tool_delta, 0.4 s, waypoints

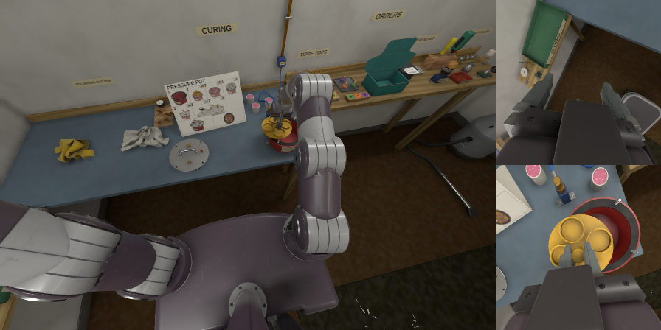R 154 691 670, 1 93 38, 100 -1 -3, 23. L -606 505 107, -49 86 12, 79 39 47, 94. Base. Camera 882, 0 87 50, 100 0 0

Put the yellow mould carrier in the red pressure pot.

R506554512501501499477 L500500499500500500500 B500500500
